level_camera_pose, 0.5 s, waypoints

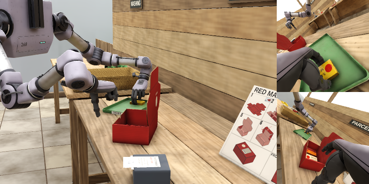R -121 329 1182, 20 93 32, 49 -38 78, 90, tips 15 -5 124, 25 99 126, 5 99 126, -11 40 66, -27 38 60. L -6 504 1899, -2 100 -3, 39 3 92, 48, tips 15 -13 124, 23 -76 125, 5 -76 125, -11 -40 64, -27 -37 57. Base. Camera 523, 0 23 97, 100 -1 0
R470582545520593532549462578090t500500500i500500500m500500500r500500500l500500500 L499626725498600497539503592048t500500500i500500500m500500500r500500500l500500500 B500500500

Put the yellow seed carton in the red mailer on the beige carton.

R470582545520593532549462578089t500500501m500501500 L498620724498600497539504592033t501488499i500506500m500507499r500500495l500500496
